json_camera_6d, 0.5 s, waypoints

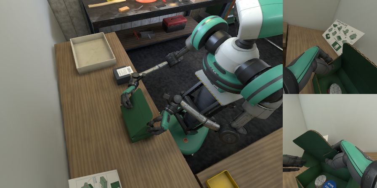R -56 73 817, 25 95 -21, -71 3 -70, 6, tips 17 36 123, 24 57 125, 4 58 123, -12 59 120, -28 58 108. L 42 191 756, -85 44 29, -20 -78 60, 1, tips 16 -37 124, 23 -53 126, 5 -53 125, -12 -51 119, -27 -50 109. Base. Camera 867, 3 -56 -83
{"right": {"position": [-0.056, 0.073, 0.817], "rotation": [0.660, -0.324, -0.678, -0.709, 0.029, -0.704], "gripper": 0.006, "thumb": [0.017, 0.036, 0.123], "index": [0.024, 0.057, 0.125], "middle": [0.004, 0.058, 0.123], "ring": [-0.012, 0.059, 0.120], "little": [-0.028, 0.058, 0.108]}, "left": {"position": [0.042, 0.191, 0.756], "rotation": [-0.489, -0.449, -0.748, -0.199, -0.778, 0.596], "gripper": 0.001, "thumb": [0.016, -0.037, 0.124], "index": [0.023, -0.053, 0.126], "middle": [0.005, -0.053, 0.125], "ring": [-0.012, -0.051, 0.119], "little": [-0.027, -0.050, 0.109]}, "base": [0.000, 0.000, 0.000]}

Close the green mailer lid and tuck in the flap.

{"right": {"position": [-0.053, 0.074, 0.817], "rotation": [0.676, -0.323, -0.662, -0.693, 0.027, -0.721], "gripper": 0.000, "thumb": [0.017, 0.064, 0.110], "index": [0.020, 0.037, 0.116], "middle": [0.004, 0.056, 0.122], "ring": [-0.012, 0.059, 0.120], "little": [-0.028, 0.059, 0.109]}, "left": {"position": [0.079, 0.176, 0.745], "rotation": [-0.599, -0.506, -0.621, -0.026, -0.762, 0.647], "gripper": 0.032, "thumb": [0.015, -0.020, 0.123], "index": [0.022, -0.070, 0.125], "middle": [0.004, -0.069, 0.125], "ring": [-0.012, -0.066, 0.121], "little": [-0.028, -0.067, 0.109]}, "base": [0.000, 0.000, 0.000]}
